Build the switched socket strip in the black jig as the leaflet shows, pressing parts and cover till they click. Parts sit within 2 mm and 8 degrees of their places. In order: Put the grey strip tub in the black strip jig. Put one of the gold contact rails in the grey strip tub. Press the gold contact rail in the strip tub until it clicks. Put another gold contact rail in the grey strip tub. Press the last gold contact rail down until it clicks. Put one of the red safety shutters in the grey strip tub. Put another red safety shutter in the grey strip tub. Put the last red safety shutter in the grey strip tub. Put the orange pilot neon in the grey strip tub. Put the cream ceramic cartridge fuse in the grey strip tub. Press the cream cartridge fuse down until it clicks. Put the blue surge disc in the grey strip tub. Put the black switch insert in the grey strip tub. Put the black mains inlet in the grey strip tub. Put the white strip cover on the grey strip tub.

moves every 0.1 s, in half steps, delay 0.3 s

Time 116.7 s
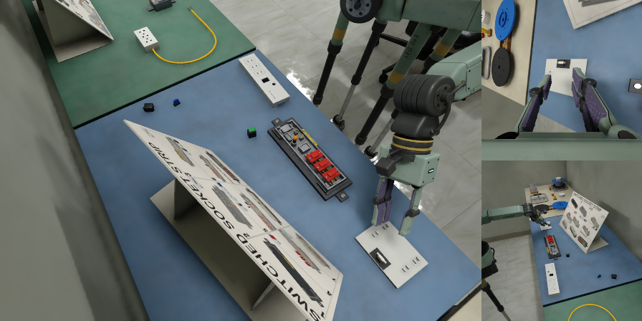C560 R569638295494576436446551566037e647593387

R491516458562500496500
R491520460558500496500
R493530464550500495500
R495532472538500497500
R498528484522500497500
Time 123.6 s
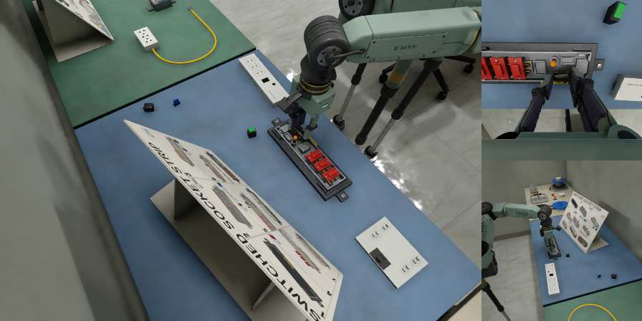C560 R532644359500600500448500585031e622582371

R510502492
R504506496
R500508498
R500512500
R500514500
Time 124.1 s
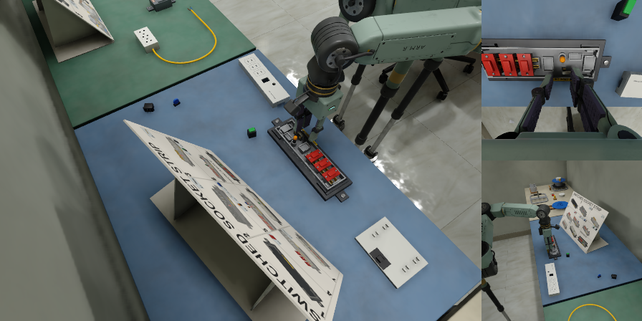C560 R535643356500600500447500585031e624583372

R500516500
R502518498500500498500
R502518498
hold
R502512496
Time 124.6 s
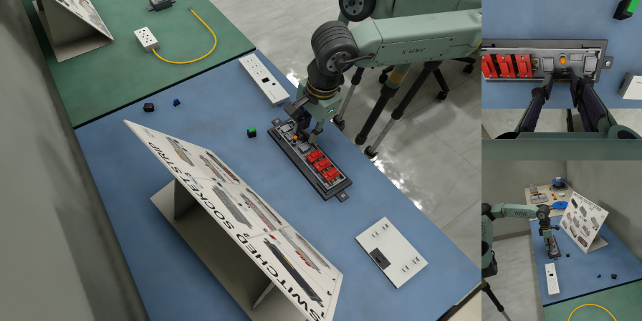C560 R535645356499600500448499585031e625584372

R504504496
R504500496
hold
hold
R500498500498500498500
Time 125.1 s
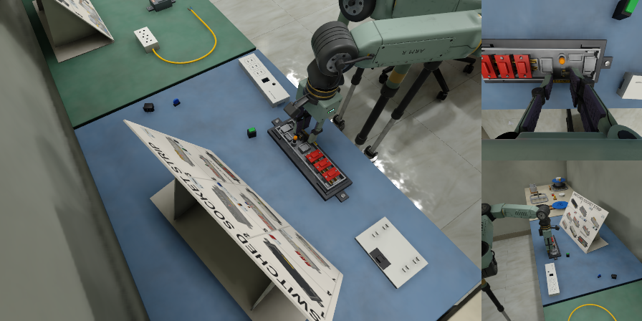C560 R535645356499600501448499585031e625584372

R502494498
R504494494498500498500
R506496490
R504502492
R502508498
